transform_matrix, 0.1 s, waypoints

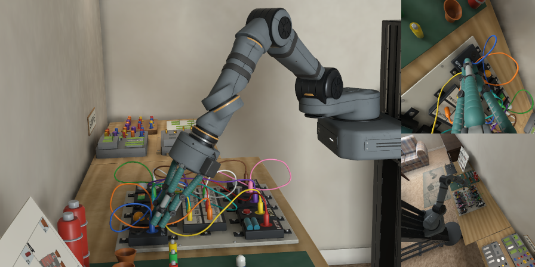R 633 406 56, 52 9 -85, 84 14 53, 15. Camera 596 1640 515, -5 -98 -21, -100 6 -3
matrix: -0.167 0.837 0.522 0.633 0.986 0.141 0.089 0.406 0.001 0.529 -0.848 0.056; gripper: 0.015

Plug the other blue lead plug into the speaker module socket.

matrix: -0.168 0.855 0.490 0.633 0.986 0.150 0.077 0.406 -0.008 0.496 -0.868 0.058; gripper: 0.000
